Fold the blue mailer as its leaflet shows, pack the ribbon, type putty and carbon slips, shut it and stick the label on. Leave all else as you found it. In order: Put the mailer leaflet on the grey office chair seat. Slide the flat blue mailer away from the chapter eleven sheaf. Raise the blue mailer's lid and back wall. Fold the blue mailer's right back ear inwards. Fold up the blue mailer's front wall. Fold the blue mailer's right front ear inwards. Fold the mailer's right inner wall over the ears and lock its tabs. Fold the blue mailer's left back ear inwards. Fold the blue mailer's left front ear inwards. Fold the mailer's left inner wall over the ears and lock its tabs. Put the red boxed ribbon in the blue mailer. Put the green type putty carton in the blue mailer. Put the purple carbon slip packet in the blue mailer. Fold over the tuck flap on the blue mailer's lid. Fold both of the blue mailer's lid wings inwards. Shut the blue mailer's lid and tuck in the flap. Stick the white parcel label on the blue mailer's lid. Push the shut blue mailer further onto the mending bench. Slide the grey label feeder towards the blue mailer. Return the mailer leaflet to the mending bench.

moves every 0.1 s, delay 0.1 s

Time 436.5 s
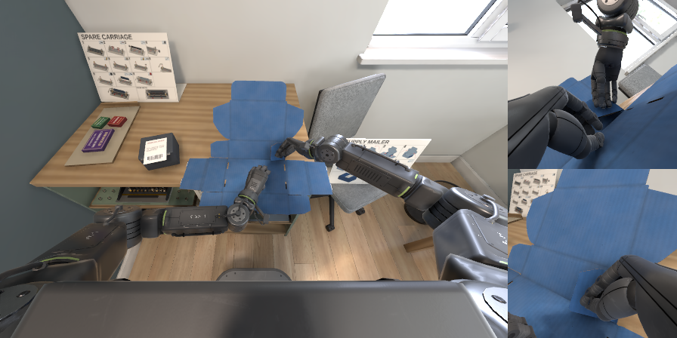C555 R521622354432573491487500599000t510541602i517538604m503541605r490542602l477544591e604583279 L510630335533564570473577442003t513467603i518452606m504452605r490451602l477449592e416604280 E500554

R515485493t507526484i498485492m501491495 Lt497533503
R522479491t504518490i499490496m499493497 Lt497532503
R524477488501499500500t502513492i500493497m498495498 L499505498
R524475476507496498500t501501497i502503501m497503500r499508502l498508502 L499497498
R522474462513493496500t500478502i503524504m499523503r499521502l497520503 L498488498499500501500t499517503i500503500m500502500r500503500l500503500
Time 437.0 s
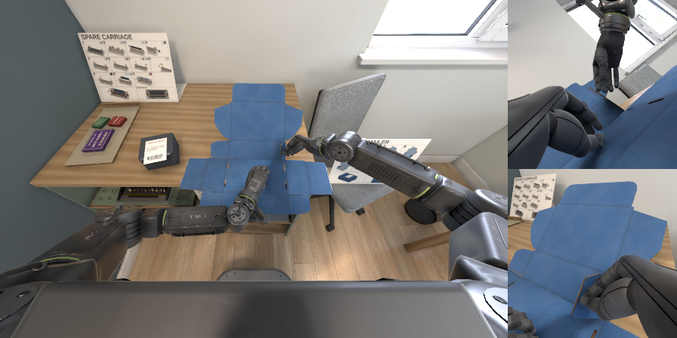C555 R529614349433574492486497599000t511541601i520539605m503543605r490544602l477545592e612577273 L510629335533564570473577442005t513469604i518452606m504452605r490451602l477449592e415604280 E500554

R516478454518491494500t499462502i501538503m497534502r500529500l499529500 L498483496496501506500t500502501i500506500m500505500r500505500l500505500
R508485452520490493500t500463502i500528501m500525500l501520499 L499482493492502511500t500494500i500506500r500505500l500505500
R499494456521490492500i499517498m501514498r501512499l501512497 L502482490489505514500t500488498m500505500r500504500l501504500
R492502460521490492500t501491500i498506498m502506498r500508499l502507498 L504485488488508514500t500490499e497476522
R485508464520491492500i498504498l501505498 L504488489488512513500t500493498i499504499m500501500e495473522
